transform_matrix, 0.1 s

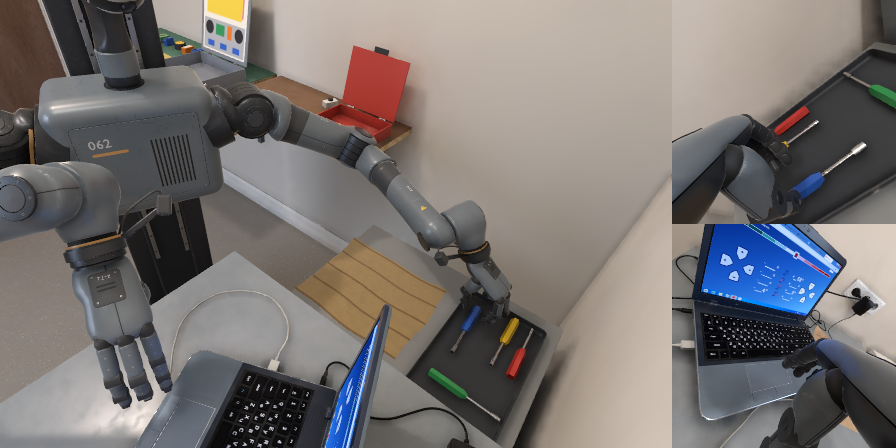R 500 -68 266, 0 0 -100, 100 0 0, 96, tips 17 -13 122, 29 106 123, 6 107 125, -18 107 121. L 556 564 57, -2 -1 -100, -91 -41 3, 30, tips 17 -24 123, 26 -70 125, 6 -70 125, -13 -40 67. Base. Camera 862 -8 753, -65 39 -65, 47 88 6
right matrix: 0.000 1.000 0.000 0.500 1.000 0.000 0.000 -0.068 0.000 0.000 -1.000 0.266; gripper: 0.096; thumb: 0.017 -0.013 0.122; index: 0.029 0.106 0.123; middle: 0.006 0.107 0.125; ring: -0.018 0.107 0.121
left matrix: 0.412 -0.911 -0.021 0.556 -0.911 -0.412 -0.014 0.564 0.004 0.025 -1.000 0.057; gripper: 0.030; thumb: 0.017 -0.024 0.123; index: 0.026 -0.070 0.125; middle: 0.006 -0.070 0.125; ring: -0.013 -0.040 0.067
base: 0.000 0.000 0.000

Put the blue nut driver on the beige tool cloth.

right matrix: 0.000 1.000 0.000 0.500 1.000 0.000 0.000 -0.068 0.000 0.000 -1.000 0.265
left matrix: 0.412 -0.911 -0.022 0.556 -0.911 -0.411 -0.014 0.564 0.004 0.025 -1.000 0.052; middle: 0.006 -0.070 0.124
